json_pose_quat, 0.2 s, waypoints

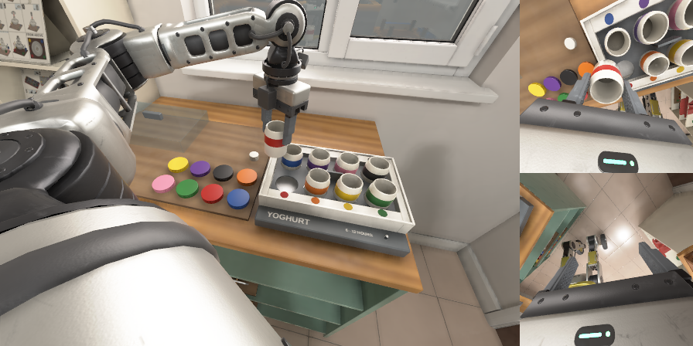R 310 -290 285, 0 0 -100, 0 -100 0, 110. L 403 316 174, 0 0 -100, -5 -100 0, 55. Base. Head 46 45. Camera 97 58 445, 49 50 -71, 72 -70 0
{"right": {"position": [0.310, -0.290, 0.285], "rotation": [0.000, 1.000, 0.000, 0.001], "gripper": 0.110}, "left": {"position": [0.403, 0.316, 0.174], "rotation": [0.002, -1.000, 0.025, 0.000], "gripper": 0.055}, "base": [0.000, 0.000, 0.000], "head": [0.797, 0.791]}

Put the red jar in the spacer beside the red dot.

{"right": {"position": [0.310, -0.289, 0.285]}, "left": {"position": [0.395, 0.277, 0.184], "rotation": [0.000, -1.000, 0.025, 0.001], "gripper": 0.043}}
